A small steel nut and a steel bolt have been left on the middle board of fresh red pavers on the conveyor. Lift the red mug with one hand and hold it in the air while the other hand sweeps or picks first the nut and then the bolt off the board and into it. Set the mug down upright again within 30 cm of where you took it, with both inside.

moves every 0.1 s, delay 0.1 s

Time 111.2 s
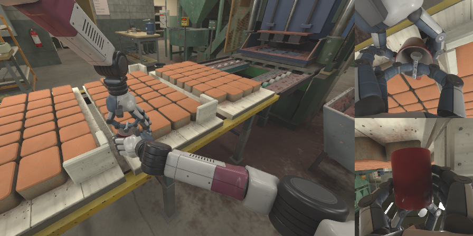C535 R454596355445537575420500441071t500453645i523540647m500542647r477541647e560575280 L454585356502600500401502483005t500515628i523422645m500492631r477421645e442477295

Lt500503499m500497499
Lt500505500m500496500
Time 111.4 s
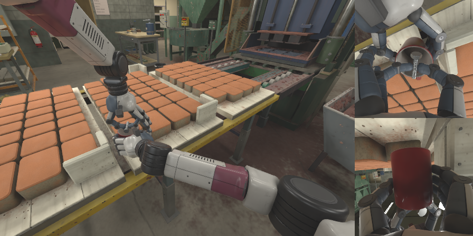C535 R454596355445537575420500441071t500453645i523540647m500542647r477541647e560575280 L454585356502600500401502483008t500516629i523422645m500490631r477420645e442477295

Lt500507500i500488494m500490500r500489494
Lt500504500i500481489r500484490
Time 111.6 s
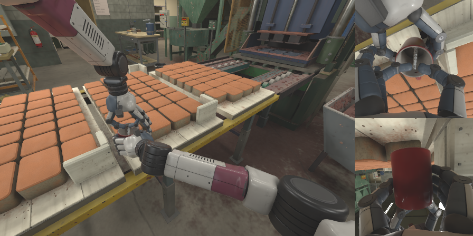C535 R454596355445537575420500441071t500453645i523540647m500542647r477541647e560575280 L455585356502600500401502483013t500518628i523422644m500488630r477420645e442477295

Li500485491r500484489
Lt500501501i500487490r500487490
